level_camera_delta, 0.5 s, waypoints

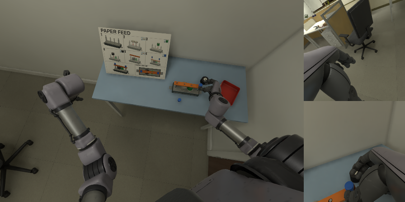R 309 760 353, -40 77 50, 78 0 63, 35, tips 15 22 124, 23 72 125, 5 72 126, -11 40 66, -27 38 60. L -402 648 195, -7 99 12, 88 0 48, 96, tips 15 12 123, 26 -105 124, 5 -106 125, -16 -106 122, -40 -102 103. Base. Camera 887, 0 95 31, 100 0 0

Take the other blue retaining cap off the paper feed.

R494521507500500500499t500501500i500500500m500499500r500500500l500500500 L500500500 B500500500
